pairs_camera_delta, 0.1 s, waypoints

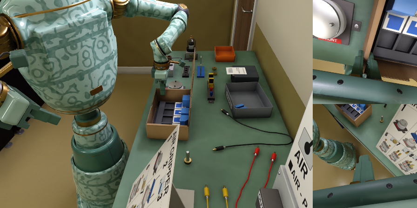R -225 32 516, 47 34 81, 74 34 -57, 0. L 30 -57 1066, 5 81 58, -15 58 -80, 8. Base. Camera 642, -7 -81 -58

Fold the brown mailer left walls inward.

R: position x=+0 y=+0 z=+0 rotation rx=-0.2 ry=+0.3 rz=+0.0 | L: position x=-1 y=+5 z=+4 rotation rx=-0.5 ry=+0.3 rz=-0.7 grip=-8 | base forward=+0 left=+0 turn_left=+0.0
